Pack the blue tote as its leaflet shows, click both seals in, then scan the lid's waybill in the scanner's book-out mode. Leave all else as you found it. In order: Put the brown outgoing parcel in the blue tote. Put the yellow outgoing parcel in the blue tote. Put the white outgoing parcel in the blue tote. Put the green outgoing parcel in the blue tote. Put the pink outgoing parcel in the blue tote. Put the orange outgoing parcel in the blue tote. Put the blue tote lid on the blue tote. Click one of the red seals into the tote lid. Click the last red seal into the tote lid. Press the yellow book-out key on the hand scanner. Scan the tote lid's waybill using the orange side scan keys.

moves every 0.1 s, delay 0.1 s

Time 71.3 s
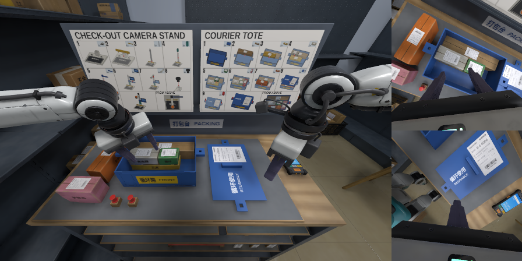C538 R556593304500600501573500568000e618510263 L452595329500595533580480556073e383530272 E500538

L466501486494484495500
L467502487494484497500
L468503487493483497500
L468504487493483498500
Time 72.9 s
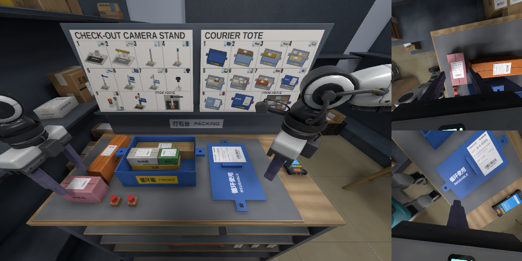C538 R556593304500600501573500568000e618510263 L402604308500600500504500600073e366541242 E500538

hold
L501506501
L501511502500500501496e501498502
L500508501
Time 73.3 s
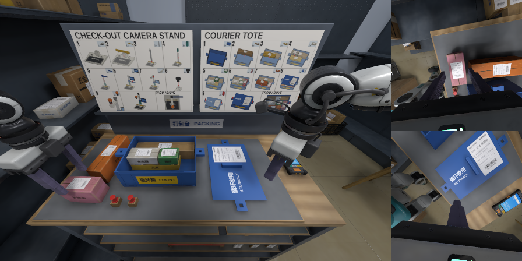C538 R556593304500600501573500568000e618510263 L402605309500600500504500600073e366540243 E500538

L500503501
L500509500
L500516500
L500512500
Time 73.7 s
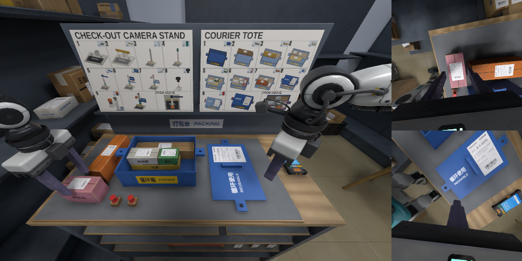C538 R556593304500600501573500568000e618510263 L402609309500600500503500600069e366541243 E500538

hold
L500500500
L500500500500500500460
L500500500500500500460
L500500500500500500460
hold
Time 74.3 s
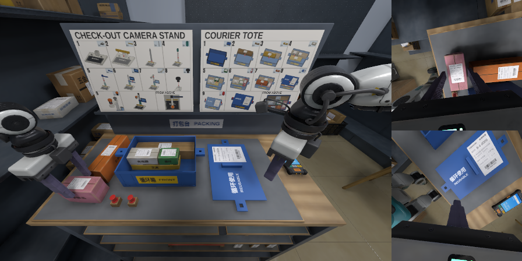C538 R556593304500600501573500568000e618510263 L402611309500600500504500600069e366541243 E500538

hold
L500500500500500500490
L500500500500500499490
L500500500500500500490
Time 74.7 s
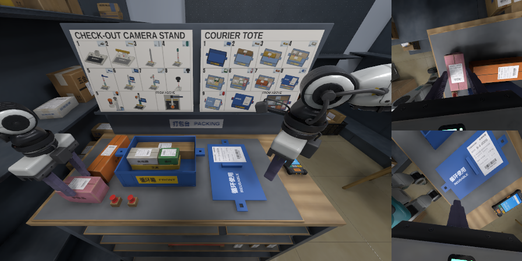C538 R556593304500600501573500568000e618510263 L402611309500600500504500600058e366541243 E500538

hold
hold
hold
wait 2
L500485500
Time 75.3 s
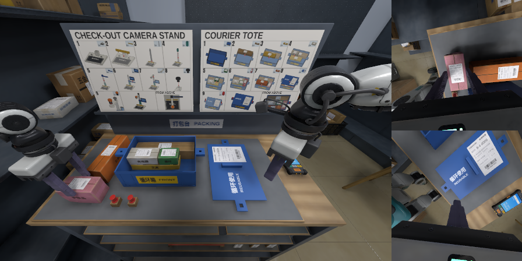C538 R556593304500600501573500568000e618510263 L402611309500600500504500600058e366541243 E500538

L500468500
L501455500
L503450500500501499500
L511454502500506499500
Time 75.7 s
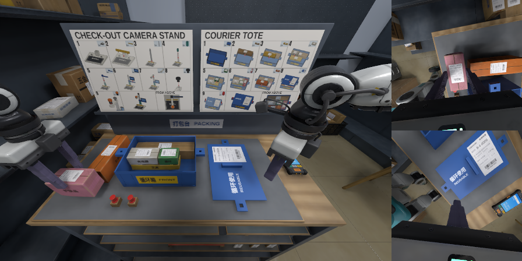C538 R556593304500600501573500568000e618510263 L403593309500600500504500600058e367538244 E500538

L521463506500510500500e508483519
L533474510500513501500e511482525
L540483511500516500500e514485529
L537492510500517500500e513489525
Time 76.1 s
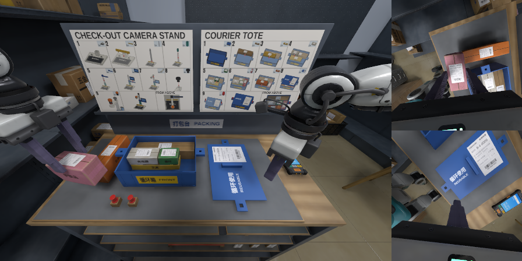C538 R556593304500600501573500568000e618510263 L416581312500600500524500597058e372531254 E500538

L530496508500518499500e512491520
L530499508500518499500
L534499510501518500500
L538499511501518500500
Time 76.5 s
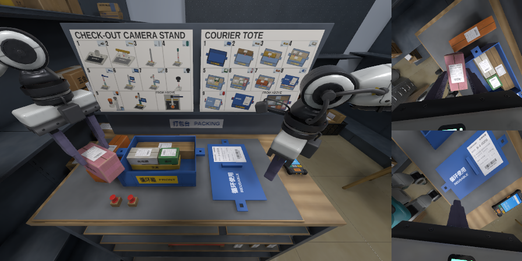C538 R556592304500600501573499568000e618510263 L430580316500600500550500587058e378528265 E500538

L538498511500518500500
L537499510500518500500e522492524
L537500510501518499500e523492522
L537499510501518499500
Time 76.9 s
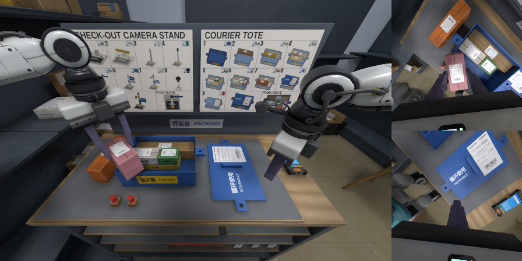C538 R556592304500600501573499568000e618510263 L447580321500600500572500570058e388524276 E500538

L537498510500518500500
L537499511500518500500
L538499511501518500500
L537499510501518499500e530496518
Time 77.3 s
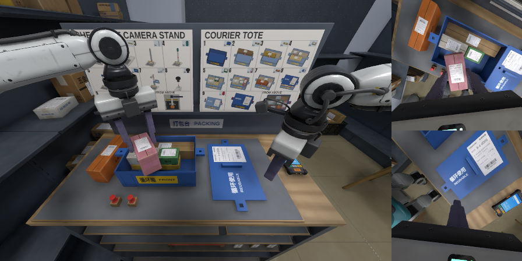C538 R556592304500600501573499568000e618510263 L464580326500600500588500547058e401523286 E500538

L537499510500517499500e531496516
L537499511501517500500e532498515
L537499511501518500500e533500514
L537499510501518500500e535501513
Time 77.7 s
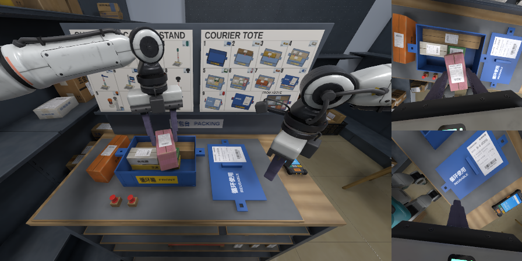C538 R556593304500600501573499568000e618510263 L480580330500600500598500521058e416523293 E500538

L536500510501517500500e534500510
L527505508501513499500
L517510505500508499500
L507507502500504500500
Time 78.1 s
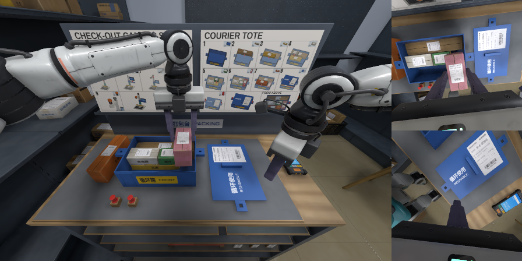C538 R556593304500600501573500568000e618510263 L492582334500600500600500501058e428524296 E500538

hold
hold
hold
hold
L500508500
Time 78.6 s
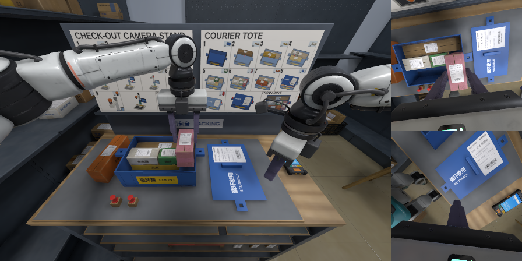C538 R556593304500600501573500568000e618510263 L493583334500600500600500500058e428524297 E500538

L500517500
L500521500
L500521500
L500521499
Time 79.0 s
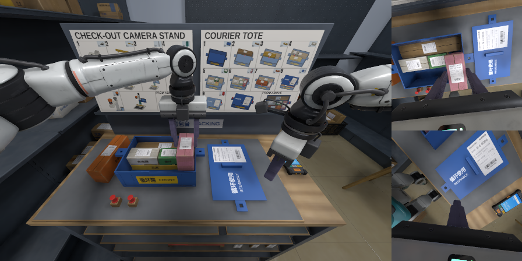C538 R556593304500600501573500568000e618510263 L493590334500600500600500500058e427529297 E500538

L500520499e498507501
L500519500e499507501
L500518500e499508501
L500516500e500506501
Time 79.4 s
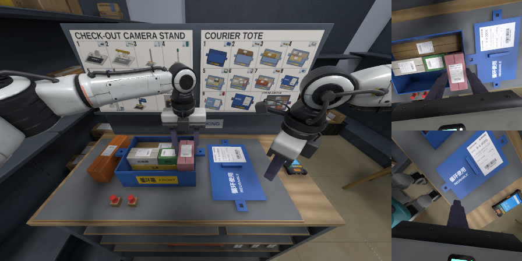C538 R556593304500600501573500568000e618510263 L493599334500600500600500500058e427533298 E500538

L500513500500500500515
L500507500
hold
hold
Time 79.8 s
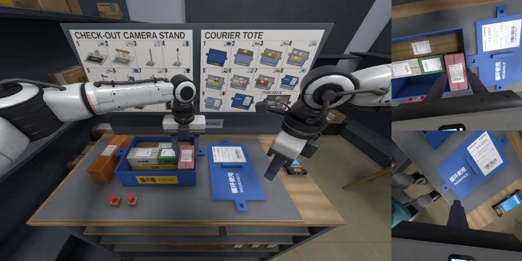C538 R556593304500600501573500568000e618510263 L493604334500600500600500500073e427534298 E500538

hold
hold
L497491500500497500500
L493484501500494500500
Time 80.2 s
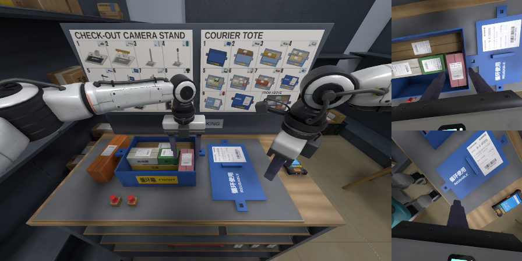C538 R556593304500600501573500568000e618510263 L492602334500600500600500501073e426533298 E500538

L489488502500489500500
L485496502500484500500
L483500502500482500500
L482500503500482500500
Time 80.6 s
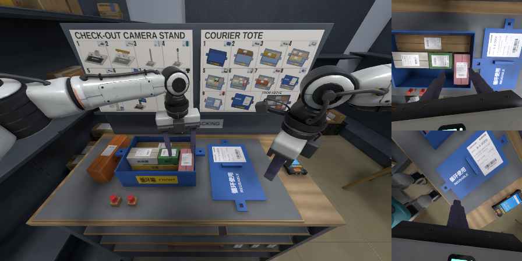C538 R556593304500600501573500568000e618510263 L486599335500600501597500523073e421532297 E500538

L483500503499482500500
L483500502499482500500e487497495
L482500502500482500500e487496495
L482500503500482500500e487498495
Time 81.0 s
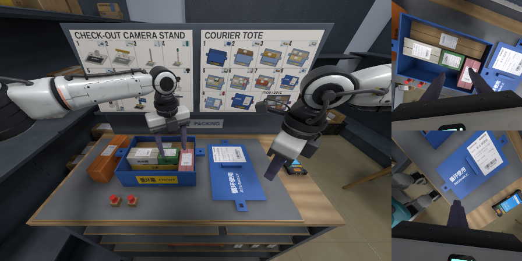C538 R556593304500600501573500568000e618510263 L479599336500600500587500549073e415531295 E500538

L483500503500482500500
L484500503500482500500
L484500503500482500500
L483500502500482500500
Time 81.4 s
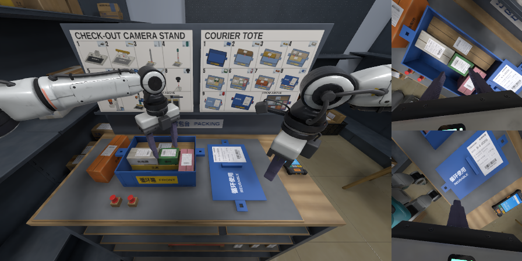C538 R556593304500600501573500568000e618510263 L471599337500600500570499572073e410531293 E500538

L482500502500482500500
L481500503500482500500
L481500503500482500500e491497495
L482500503500482501500
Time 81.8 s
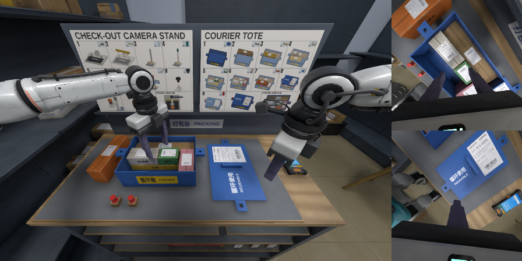C538 R556593304500600501573500568000e618510263 L463599338500600500547499588073e405531290 E500538

L482500503500482500500
L482500503500482500500
L482500503500482500500
L483500503500482500500
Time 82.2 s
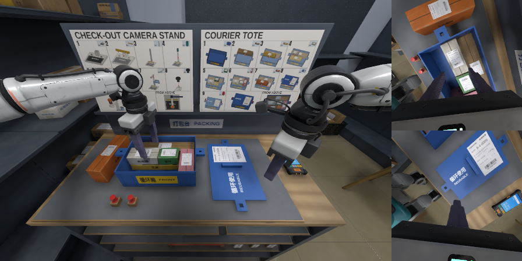C538 R556593304500600501573500568000e618510263 L455599340500600501521499598073e401531287 E500538

L483500503500482500500
L482500503499482500500e493498495
L482500503499482500500e493496494
L483500503500482500500
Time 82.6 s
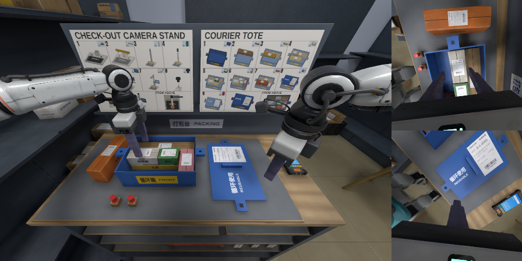C538 R556593304500600501573500568000e618510263 L447599341500600500492500600073e397531285 E500538

L483500502500482500500
L482500502500482500500
L482500503500482501500
L483500503500482501500
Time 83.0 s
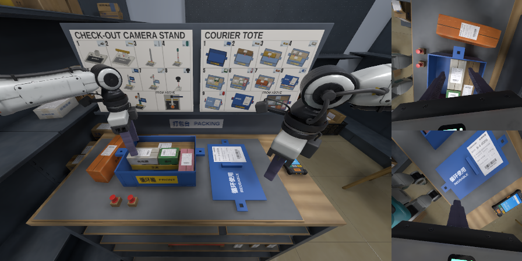C538 R556592304500600501573500568000e618510263 L439599342500600500465500594073e394531283 E500538

L484500503500482500500
L484500502500482500500
L483500502500482500500
L481500503500482500500
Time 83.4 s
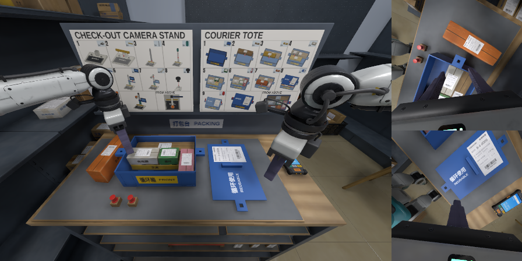C538 R556592304500600501573500568000e618510263 L432599343500600500440500580073e391532280 E500538

L480500503500482500500e495497495
L481500503500482500500
L482500503500482500500
L483500502500482500500
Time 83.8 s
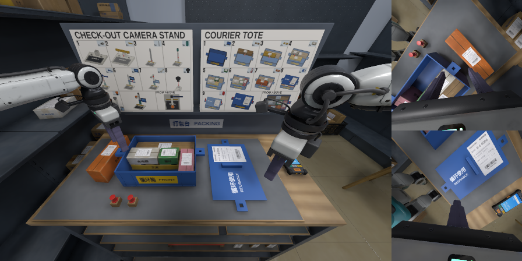C538 R556592304500600501573500568000e618510263 L423599345500600500420500560073e388531278 E500538

L483500502500482500500
L483500503500482500500
L483500503500482501500
L483500503500482501500
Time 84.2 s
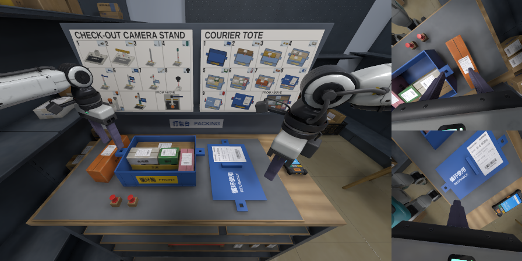C538 R556592304500600501573500568000e618510263 L416599346500600500406500535073e387532277 E500538

L484501502500482500500
L485502502500483500500
L488508502500487500500e499501500
L491513502500492500500e499501499
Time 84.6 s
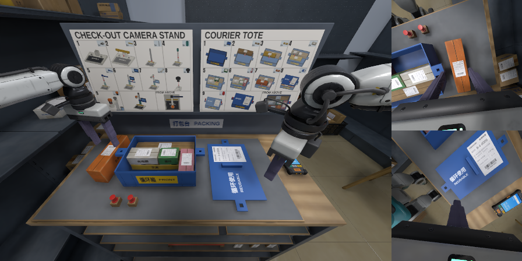C538 R556592304500600501573500568000e618510263 L409601347500600500401500511073e386532276 E500538

L495509501
L498503500
L500500500500500500500
hold
L500501500
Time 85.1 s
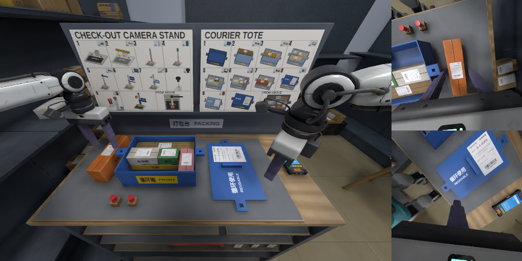C538 R556592304500600501573500568000e618510263 L408603347500600500400500508073e386533276 E500538

L500508500
L500515500
L501517501
L501516501
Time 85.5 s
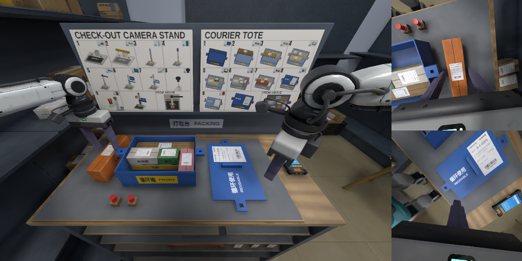C538 R556592304500600501573500568000e618510263 L408609347500600500400500508073e386535276 E500538

L500509501
L500503500
hold
L500500499500500500460
L500500500500500500460
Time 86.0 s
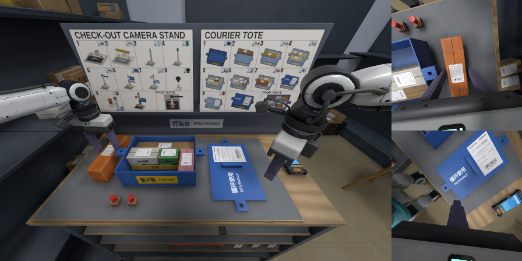C538 R556592304500600501573500568000e618510263 L408611347500600500400500508073e386536276 E500538

L500499500500500500460
L500500500500500500460
L500500500500500500490
L500500500500500500490
L500500500500500500490
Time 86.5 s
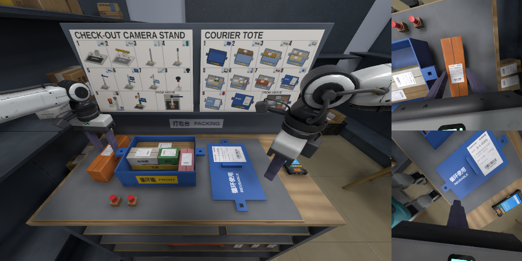C538 R556592304500600501573500568000e618510263 L408611348500600500400500508059e386536276 E500538

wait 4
L498483499
L496465497
L498451496500502500500
L502446493499505501500e502478496
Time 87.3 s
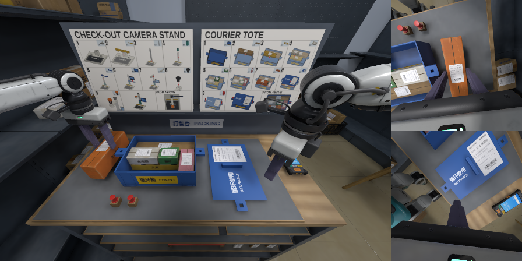C538 R556592304500600501573500568000e618510263 L407598346500600499400500509059e385532275 E500538

L511448491500507501500e503477497
L518457490500510500500e503482497
L518473491500514500500e503489500
L515487493499517500500e502496500
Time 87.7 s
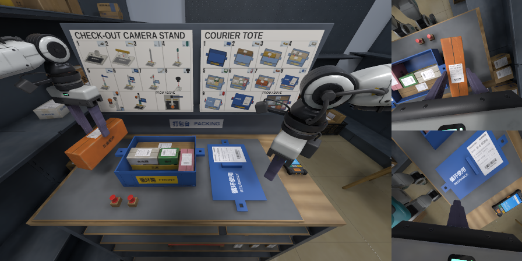C538 R556593304500600501573500568000e618510263 L413581342499600499403499525059e386525274 E500538

L516495493499518500500e502498501
L520498493500519499500e502498501
L522498493500519499500
L522498492500518500500
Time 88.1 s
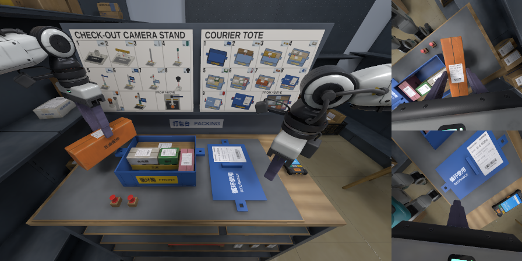C538 R556592304500600501573500568000e618510263 L421579339499600499414500552059e387524274 E500538

L523499491500518500500
L524499491500519499500
L524499491500519499500
L524498492500518500500
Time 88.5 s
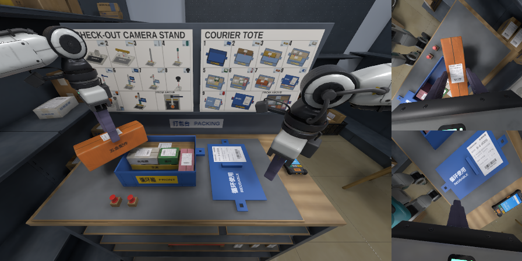C538 R556592304500600501573500568000e618510263 L432579335500600499433500574059e388524275 E500538

L524499492500518500500e506496505
L523499492500519500500e506497505
L523499492500519499500e507497505
L524499492500519499500
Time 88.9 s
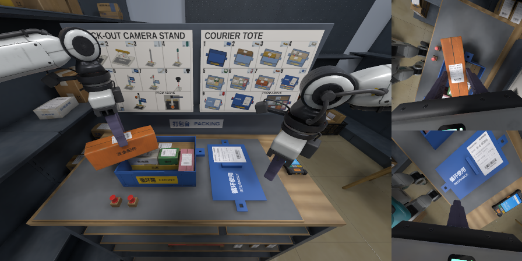C538 R556593304500600500573500568000e618510263 L442580332500600500457500590059e391523278 E500538

L524498492500518500500
L524499492500518500500
L523499492500519500500
L522500492500518499500
